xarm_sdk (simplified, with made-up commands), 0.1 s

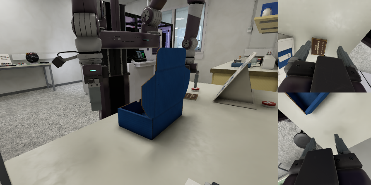R 380 -324 127, 0 0 -100, 97 -26 0, 64. L 322 230 92, 0 -1 -100, -92 -40 1, 91. Base. Camera 809 -464 283, -77 57 -28, 59 80 -2
right.set_servo_cartesian([379.7, -323.5, 126.8, 179.7, -0.1, 75.1])
right.set_gripper_position(581)
left.set_servo_cartesian([322.0, 229.6, 91.6, 179.6, -0.4, -66.6])
left.set_gripper_position(821)
base.move(0.0, 0.0, 0.0)

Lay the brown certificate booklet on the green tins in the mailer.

right.set_servo_cartesian([379.4, -323.1, 126.9, 179.8, -0.1, 75.1])
left.set_servo_cartesian([315.2, 276.2, 70.7, 179.7, 0.1, -65.1])
base.move(0.2, -0.1, 0.0)
